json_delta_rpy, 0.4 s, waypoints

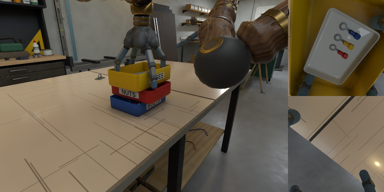R 558 -408 175, 28 -9 -96, 4 -99 11, 173, tips 0 -97 179, 144 0 160, 0 96 179, -144 0 160. L 711 -147 128, 7 -3 -100, -44 -90 0, 161, tips 0 93 179, 116 0 177, 0 -88 179, -116 0 176. Camera 281 328 280, 62 -70 -35, -76 -65 -1

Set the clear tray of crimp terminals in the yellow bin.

{"right": {"position": {"x": -0.1, "y": 0.0, "z": 0.0}, "thumb": {"thumb_x": 0.0, "thumb_y": -0.4, "thumb_z": 0.0}, "index": {"index_x": 2.8, "index_y": 0.0, "index_z": -2.8}, "middle": {"middle_x": -0.1, "middle_y": 0.4, "middle_z": -0.1}, "ring": {"ring_x": -3.3, "ring_y": 0.0, "ring_z": -3.2}}, "left": {"position": {"x": -5.6, "y": 2.8, "z": 50.5}, "rotation": {"roll": -1.0, "pitch": -0.9, "yaw": -0.5}, "grip": 0.87, "thumb": {"thumb_x": 0.0, "thumb_y": 1.0, "thumb_z": 0.0}, "index": {"index_x": 25.3, "index_y": 0.0, "index_z": -16.3}, "middle": {"middle_x": 0.0, "middle_y": -6.4, "middle_z": 0.0}, "ring": {"ring_x": -27.7, "ring_y": 0.0, "ring_z": -17.5}}}
